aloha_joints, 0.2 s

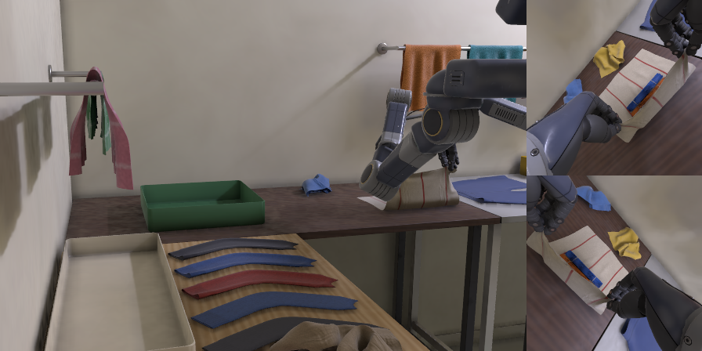R joints 27 75 -67 86 56 -90 36, 551 -96 133, -20 -5 -98, 95 22 -21, 0, tips 14 41 125, 22 51 126, 4 48 125, -13 47 121, -27 49 109. L joints 11 56 -33 86 27 -107 18, 549 100 132, -20 5 -98, -95 22 21, 0, tips 15 -45 124, 21 -54 127, 4 -46 125, -13 -47 122, -27 -49 109. Torso joints 475. Base. Camera -1116 980 468, 95 -25 -19, -26 -97 0
[0.186, 0.971, -0.581, 1.502, 0.463, -1.867, 0.306, 0.00, 0.015, -0.045, 0.124, 0.021, -0.054, 0.127, 0.004, -0.046, 0.125, -0.013, -0.047, 0.122, -0.027, -0.049, 0.109, 0.474, 1.307, -1.178, 1.495, 0.982, -1.578, 0.633, 0.00, 0.014, 0.041, 0.125, 0.022, 0.051, 0.126, 0.004, 0.048, 0.125, -0.013, 0.047, 0.121, -0.027, 0.049, 0.109, 0.475, 0.000, 0.000, 0.000]

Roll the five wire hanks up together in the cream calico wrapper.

[0.180, 0.990, -0.576, 1.468, 0.469, -1.864, 0.298, 0.00, 0.017, -0.057, 0.119, 0.021, -0.041, 0.122, 0.004, -0.044, 0.124, -0.013, -0.048, 0.122, -0.028, -0.049, 0.109, 0.463, 1.315, -1.170, 1.463, 0.992, -1.577, 0.616, 0.00, 0.016, 0.057, 0.119, 0.020, 0.042, 0.122, 0.004, 0.043, 0.123, -0.013, 0.048, 0.122, -0.027, 0.049, 0.109, 0.475, 0.000, 0.000, 0.000]
